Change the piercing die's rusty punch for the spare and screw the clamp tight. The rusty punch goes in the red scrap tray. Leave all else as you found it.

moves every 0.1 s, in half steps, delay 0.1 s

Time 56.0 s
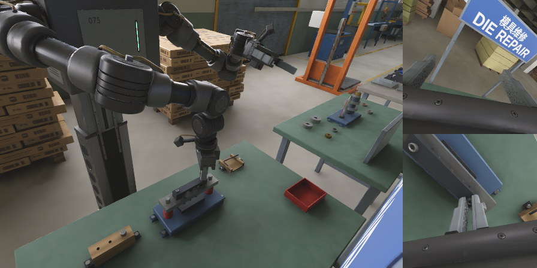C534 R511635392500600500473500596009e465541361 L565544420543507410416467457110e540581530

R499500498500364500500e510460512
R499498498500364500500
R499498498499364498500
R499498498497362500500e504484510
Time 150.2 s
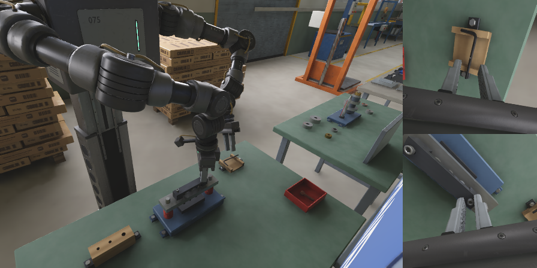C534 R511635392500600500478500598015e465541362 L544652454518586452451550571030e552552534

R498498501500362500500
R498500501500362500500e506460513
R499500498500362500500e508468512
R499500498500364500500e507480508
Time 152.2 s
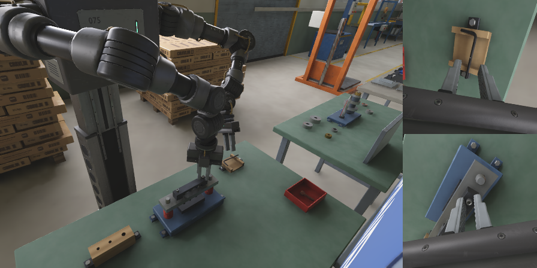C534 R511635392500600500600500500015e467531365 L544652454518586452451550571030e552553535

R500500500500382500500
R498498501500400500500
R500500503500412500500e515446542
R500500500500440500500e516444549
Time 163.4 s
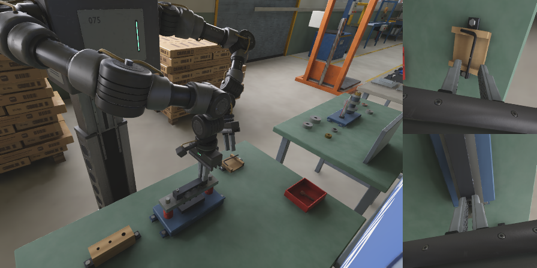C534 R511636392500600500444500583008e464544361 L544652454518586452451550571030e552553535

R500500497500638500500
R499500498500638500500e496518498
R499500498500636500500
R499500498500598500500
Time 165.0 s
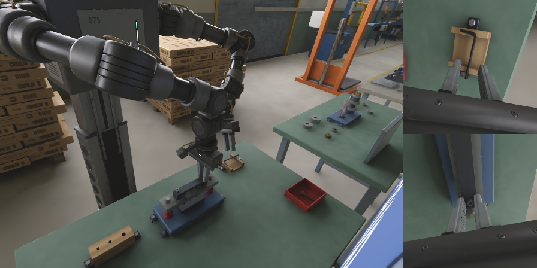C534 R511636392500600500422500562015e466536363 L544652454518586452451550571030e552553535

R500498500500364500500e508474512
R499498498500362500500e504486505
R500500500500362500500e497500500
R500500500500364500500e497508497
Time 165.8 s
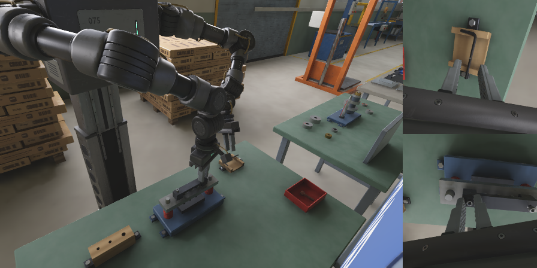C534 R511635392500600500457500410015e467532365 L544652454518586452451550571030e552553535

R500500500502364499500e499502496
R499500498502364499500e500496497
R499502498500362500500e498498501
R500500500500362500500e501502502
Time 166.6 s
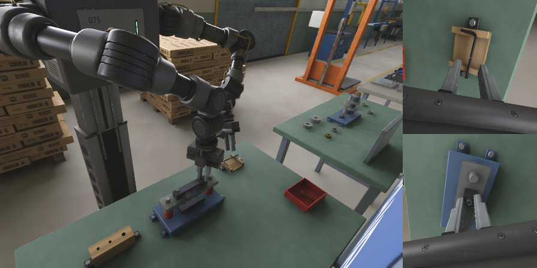C534 R511636392500600500592500460015e467532365 L544652454518586452451550571030e552552535

hold
hold
R500498500500500500500
R498498501500526500485
R498498501500574500500
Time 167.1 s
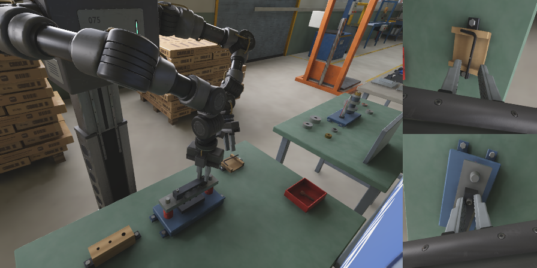C534 R511635392500600500592500461015e467532365 L544652454518586452451550571030e552553535

R497500500500616500500
R500500500500636500500
R500500500500638500500
R500500500500636500500
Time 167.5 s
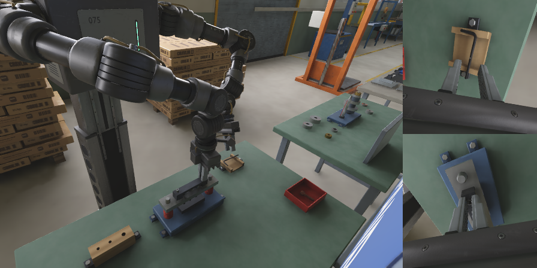C534 R510635392500600500542500409009e466537363 L544652454518586452451550571030e552553535

R500500500500636500500
R499500498500636500500e491524492
R499502498500636500500e497510497
R499502498500636500500e497504497
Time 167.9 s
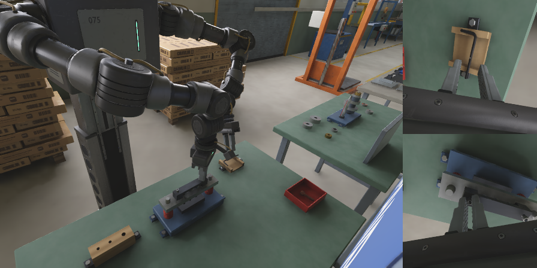C534 R510635392500600500456500410009e464543361 L544652454518586452451550571030e552553535

R499502498500636500500e503498500
R499502498500636500500
R499502498500638500500e500502500
R499502498500640500500e501498502
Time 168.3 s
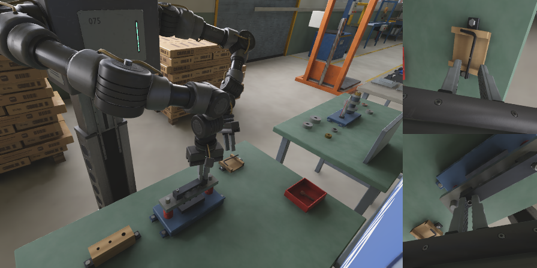C534 R511635392500600500403501478008e464544361 L544652454518586452451550571030e552553535

R499502498501638502500e503496503
R497500500501638502500e500502500
R498500501501620502500e501502502
R500500500500588500500e501494502
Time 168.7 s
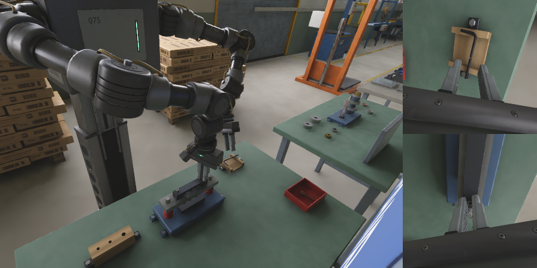C534 R510635392500600500422500562009e464544361 L544652454518586452451550571030e552553535

R500500500500562500500
R500500500500548500500
R500500500500546500500e500506500
R500500500500546500500e504494502
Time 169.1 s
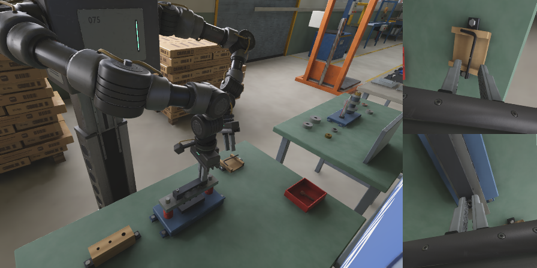C534 R510636392500600500454500589009e464544361 L544652454518586452451550571030e552553534

R500500500500564500500
R500500500500594500500e501500502
R500500500500622500500e497508500
R499500498500634500500
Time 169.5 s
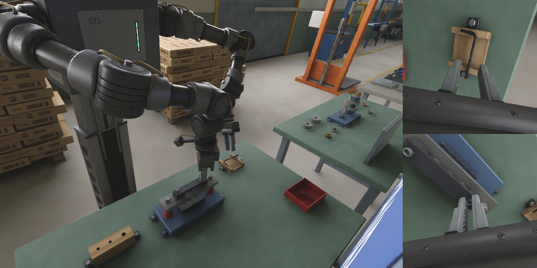C534 R511636392500600500501500600009e464544361 L544652454518586452451550571030e552553535

R499502498500610500500
R499502498500564500500
R499502498500524500500
hold
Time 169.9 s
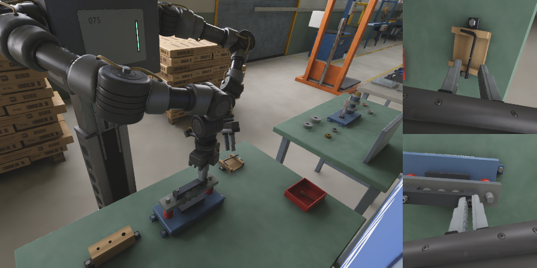C534 R511636392500600500557500582009e463547361 L544652454518586452451550571030e552553535

hold
R499502498500500500510
R499502498500500500509
hold
hold
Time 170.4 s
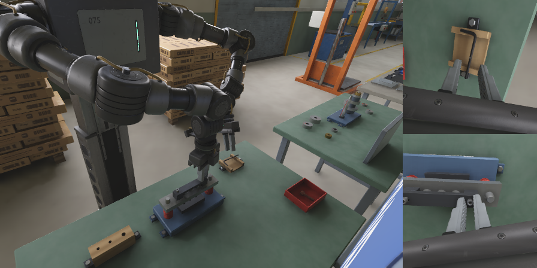C534 R510636392500600500558500581018e463547361 L544652454518586452451550571030e552553535

R500500500500492500500
R500496500500450500500e507478502
R500490500500406500500
R499484498500376500500
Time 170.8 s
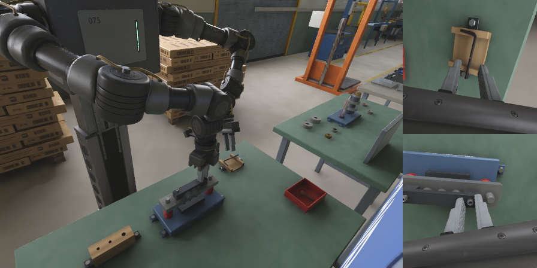C534 R510636392500600500550500586018e463546361 L544652454518586452451550571030e552553535

R493480495500370500500
R477482483500368500500
R460486469500366500500e484452461
R441492453500366500500e474450446
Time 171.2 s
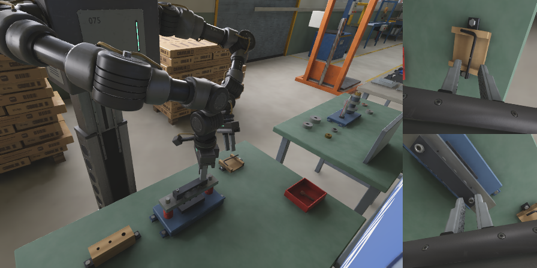C534 R509632391500600500470500596018e464539359 L544652454518586452451550571030e552553535

R433496447500368500500e465454441
R429500445500368500500e460456442
R433504450500368500500e464460449
R448512461500368500500e475468468
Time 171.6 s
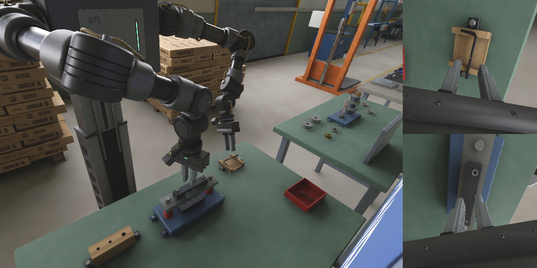C534 R497631382501600500408501539018e457530348 L544652454518586452451550571030e552552535

R468516475501368502500
R485518489498368501500
R496512495500368500500e503498503
R500506500500368500500e503502503
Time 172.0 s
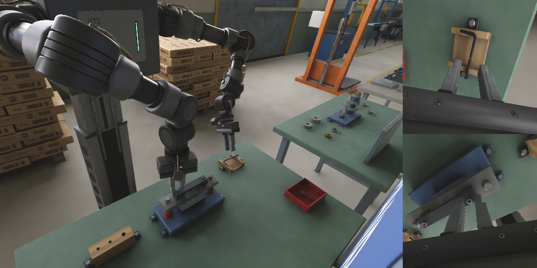C534 R490634376500600500410500455018e454525345 L544652454518586452451550571030e552553535

R499502498500366500500e500504500
R499500498500366500500e500504500
R499500498500366500500
R500500500500370500500e499506498
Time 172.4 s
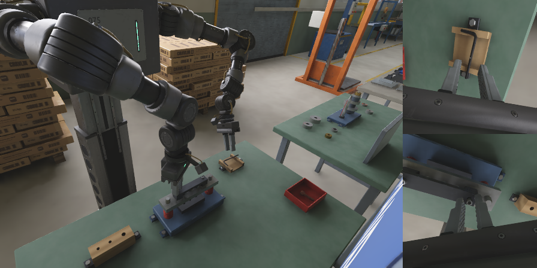C534 R490635376500600500477500403018e455525345 L544652454518586452451550571030e552553535

R501498502499368498500
R500500503500368500500e498506494
R500500500502368499500
R499500498500368500500e499502498
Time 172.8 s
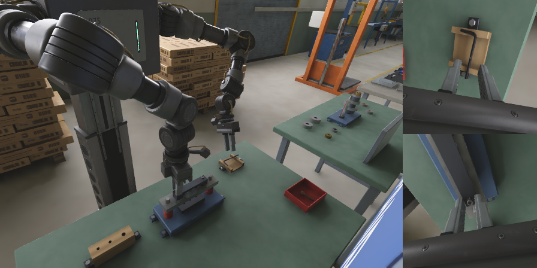C534 R490635376500600500558500419018e455525345 L544652454518586452451550571030e552553535

R499500498500368500500e499504498
R500500500500368500500
R500500500500368500500
R500500500500368500500
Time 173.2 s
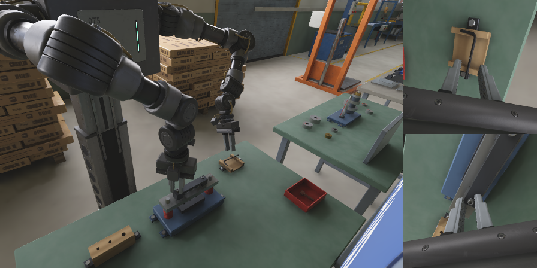C534 R490635376500600500600500492018e455525345 L544652454518586452451550571030e552553535

R500498503500376500500
R500498500500416500500
R500500500500460500500
hold
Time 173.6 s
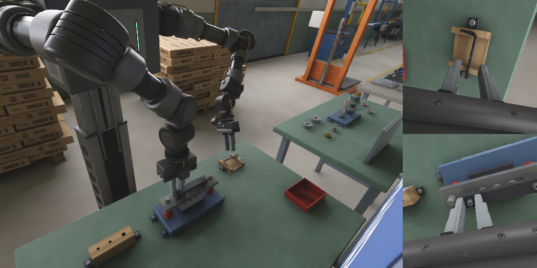C534 R490635376500600500577500563018e457520349 L544652454518586452451550571030e552553535

hold
hold
R500498500500550500482
R503498500500598500500
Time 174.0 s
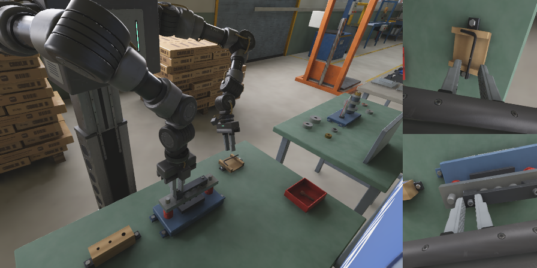C534 R490635376500600500575500567018e457520349 L544652454518586452451550571030e552553535

R502500499500628500500
R500500497500632500500
R500502497500632500500
R500502497500632500500
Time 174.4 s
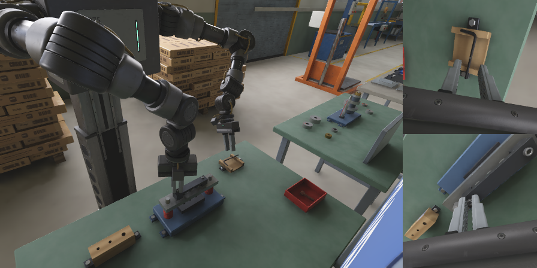C534 R490635376500600500600500502009e455525345 L544652454518586452451550571030e552553535

R500502497500634500500
R500502497500632500500
R499502498500632500500
R499502498500632500500e488526489
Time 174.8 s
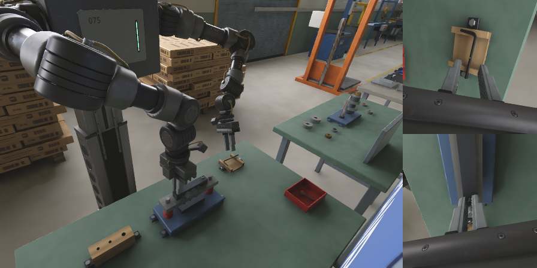C534 R490635376500600500566501425009e452532342 L544652454518586452451550571030e552553535

R499502498500630500500
R499502498498632501500
R499502498498632501500
R499502498500634500500
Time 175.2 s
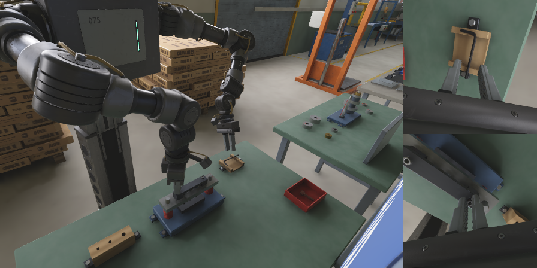C534 R490635376500600500486500401009e450537340 L544652454518586452451550571030e552553535

R499502498500632500500e495516497
R500502500500632500500e501504502
R500502500500632500500e501502502
R500502500500634500500e501502502
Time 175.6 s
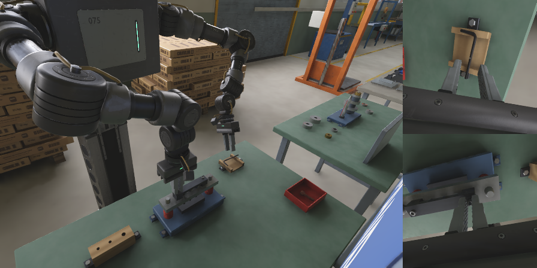C534 R490635376500600500416500446009e449541339 L544652454518586452451550571030e552553535

R500502500500632500500e501500502
R500502500501632502500e501500502
R500502500500632500500e501502502
R500502500500632500500e501502502
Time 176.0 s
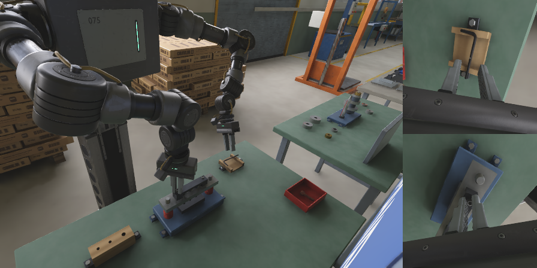C534 R490635376500600500404500530009e449541339 L544652454518586452451550571030e552553535

R500502500500632500500e500502500
R500502500500632500500e500496500
R500502500500634500500
R502502499500632500500e497514500
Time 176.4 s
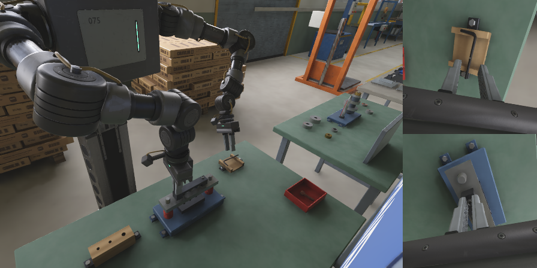C534 R490635376500600500461500592009e449541339 L544652454518586452451550571030e552553535

R502502499500632500500e496510498
R502502499500624500500e500500500
R502502499500586500500
hold
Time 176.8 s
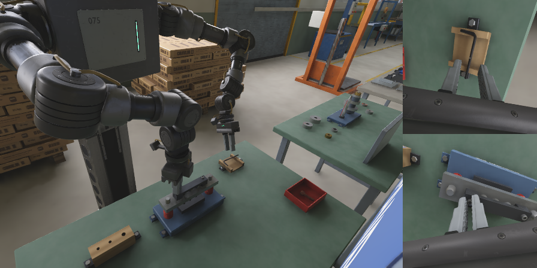C534 R490635376500600500543500590009e448542339 L544652454518586452451550571030e552553535

hold
hold
R500500500500500500500
hold
hold
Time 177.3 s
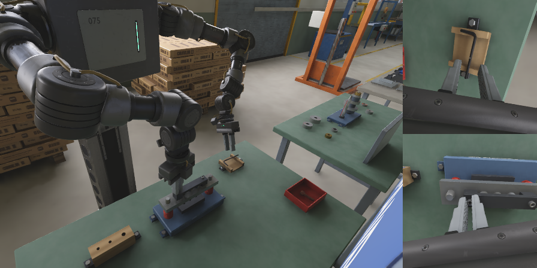C534 R490635376500600500558500581009e448543339 L544652454518586452451550571030e552553535

hold
R502500499500450500510
R502500499502402499507
R502500499502372499500e507470502
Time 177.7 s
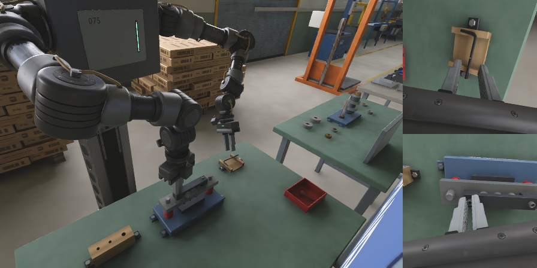C534 R490635376499600500552500585009e449542339 L544652454518586452451550571030e552553535

R502500499499368498500
R500498500499368498500
R498498501500368500500e513470509
R498498501500368500500
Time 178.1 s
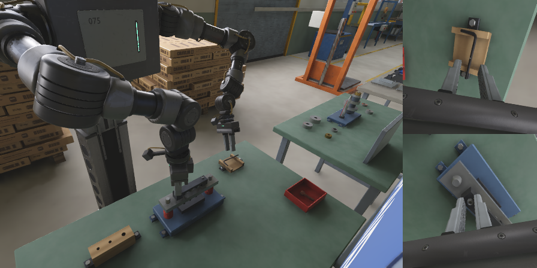C534 R490635376500600500470500595016e450537340 L544652454518586452451550571030e552553535

R500500500500366500500e515464514
R500500500500366500500
R502500499500368500500
R500500500500368500500e512470511
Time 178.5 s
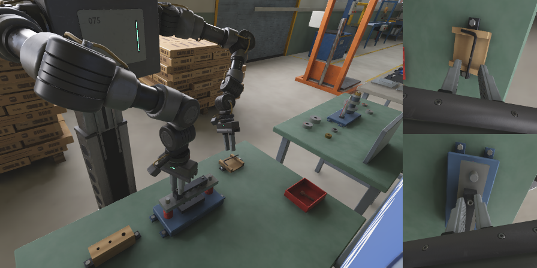C534 R490635376500600500408500539016e453531342 L544652454518586452451550571030e552552535

R500498500502368499500
R498500501500368500500
R500500500500368500500e505488506
R500500500500368500500e501500502
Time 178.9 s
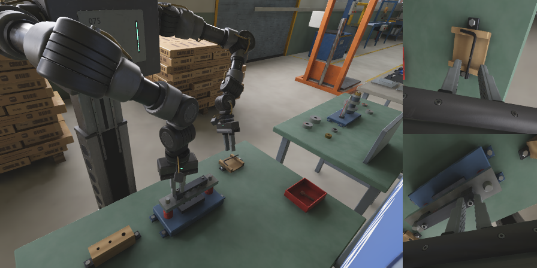C534 R490635376500600500411500455016e455525345 L544652454518586452451550571030e552553535

R499500498500370500500e496502493
R499500498500368500500e499504498
R500500500500366500500
R500500500500366500500e501498502
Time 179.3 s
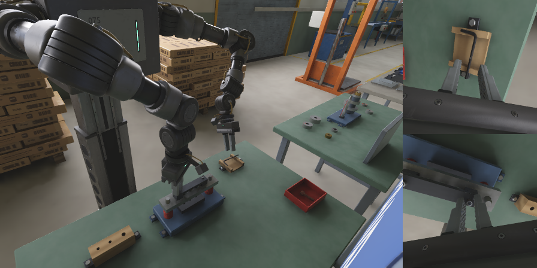C534 R490635375500600500475500403016e455525345 L544652454518586452451550571030e552553535

R501498502502368499500e497502497
R498500501502368499500
R499500498500368500500e499504498
R499500498500368500500
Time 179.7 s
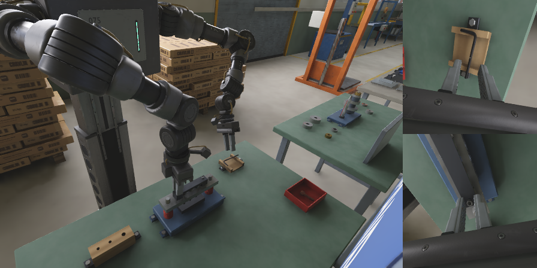C534 R490635376500600500558500419016e455525345 L544652454518586452451550571030e552553535

R498500501500368500500e499506498
R500498500500366500500
R498500501500368500500
R500500500500368500500
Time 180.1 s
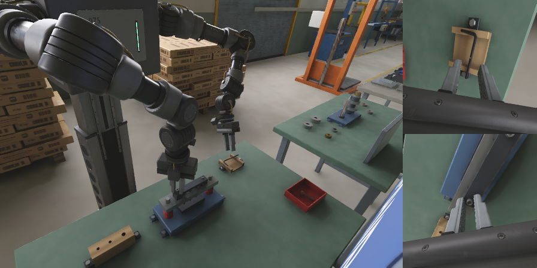C534 R490635376500600500600500492016e455525345 L544652454518586452451550571030e552553535

R500500500500378500500
R500498500500416500500
R499500498500462500500
hold
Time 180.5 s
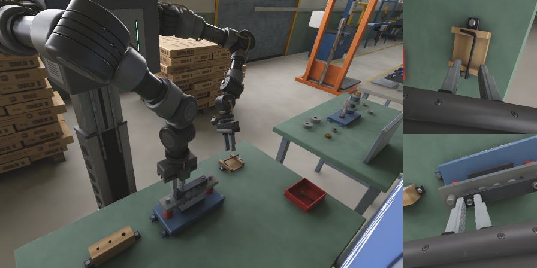C534 R490635376500600500577500563016e457520349 L544652454518586452451550571030e552553535

hold
R500500500500500500500
hold
hold
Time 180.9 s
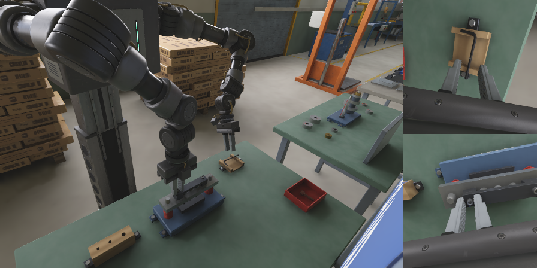C534 R490635375500600500575500566016e457520349 L544652454518586452451550571030e552553535

R500498500500548500484
R500498500500596500500
R499500498500630500500
R499502498500634500500
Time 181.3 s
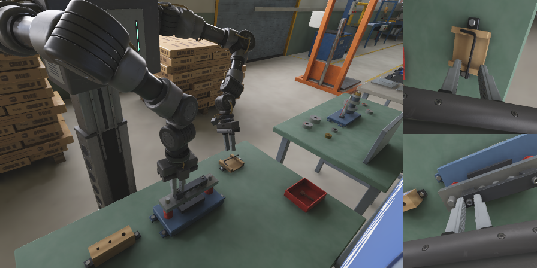C534 R491635376500600500590500544016e457521348 L544652454518586452451550571030e552553535

R500502500500632500500
R500502500500632500500
R500502500500632500500
R500502500500632500500e490528488
